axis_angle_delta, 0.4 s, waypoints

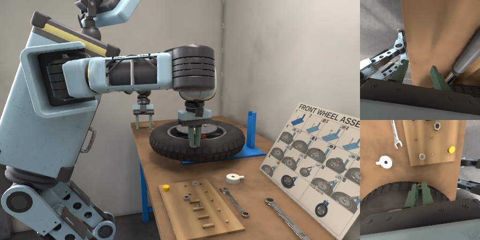R 436 -150 137, 0 0 -100, -100 -9 0, 12. L 317 359 70, -9 -39 -91, 98 -19 -1, 57. Base. Camera 158 -994 449, 25 94 -25, 97 -26 -2

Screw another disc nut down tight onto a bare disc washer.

right position: 3.6 15.1 3.5; rotation: 0.01 -0.01 1.00 28.3; gripper: 0.0
left position: 0.0 0.0 0.0
base: 0.0 0.0 0.0
